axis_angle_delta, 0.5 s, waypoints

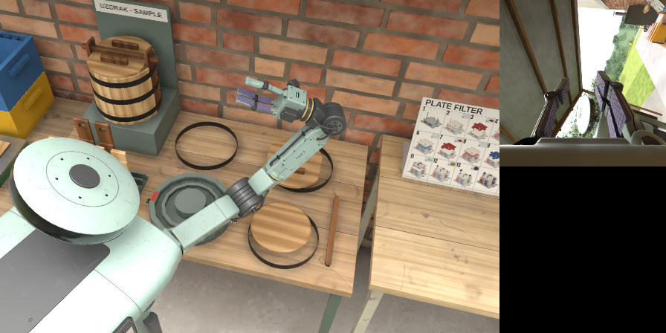R 631 -56 622, -51 78 36, -7 38 -92, 46. Base. Camera -174 -586 1423, 56 36 -75, 57 -82 3

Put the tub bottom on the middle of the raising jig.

position: 2.7 -12.2 -12.9; rotation: -0.39 0.06 -0.92 36.4
base: 0.0 0.0 0.0
